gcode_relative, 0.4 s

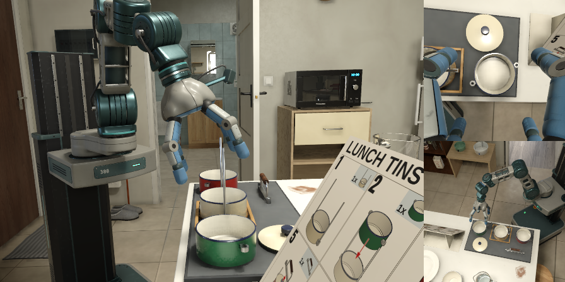R 670 -11 203, 29 21 -93, 16 -97 -17, 146, tips 0 -83 157, 82 0 157, 0 82 157, -83 0 157. Camera 1129 -415 349, -73 66 -18, 67 74 -3

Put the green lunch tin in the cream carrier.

G91 G1 X24.0 Y7.1 Z-62.4 A2.0 B4.1 C15.1 S146.2
